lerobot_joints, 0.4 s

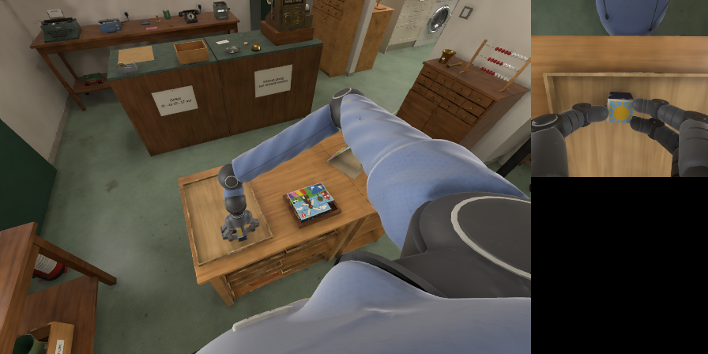R joints 71 36 -112 110 -64 -26 81, 555 -148 45, 0 0 -100, 16 99 0, 32, tips 0 -27 158, 15 28 159, -15 27 160. Torso joints 908. Base. Head -28 50. Camera 125 -42 959, 56 -30 -77, -47 -88 0
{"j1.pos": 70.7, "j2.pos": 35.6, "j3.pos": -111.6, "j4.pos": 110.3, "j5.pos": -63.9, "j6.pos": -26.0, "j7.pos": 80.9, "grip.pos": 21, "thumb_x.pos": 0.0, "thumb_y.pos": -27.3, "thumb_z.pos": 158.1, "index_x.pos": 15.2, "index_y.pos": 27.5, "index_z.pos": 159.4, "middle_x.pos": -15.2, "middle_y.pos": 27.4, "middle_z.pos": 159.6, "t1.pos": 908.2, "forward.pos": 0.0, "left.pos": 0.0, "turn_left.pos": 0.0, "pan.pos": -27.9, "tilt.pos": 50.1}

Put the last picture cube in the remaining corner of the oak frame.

{"j1.pos": 74.3, "j2.pos": 39.4, "j3.pos": -111.6, "j4.pos": 115.5, "j5.pos": -66.1, "j6.pos": -24.5, "j7.pos": 82.4, "grip.pos": 11, "thumb_x.pos": 0.0, "thumb_y.pos": -21.4, "thumb_z.pos": 155.9, "index_x.pos": 15.2, "index_y.pos": 23.5, "index_z.pos": 158.4, "middle_x.pos": -15.2, "middle_y.pos": 22.4, "middle_z.pos": 158.6, "t1.pos": 907.9, "forward.pos": 0.1, "left.pos": 0.0, "turn_left.pos": 0.0, "pan.pos": -27.9, "tilt.pos": 50.1}
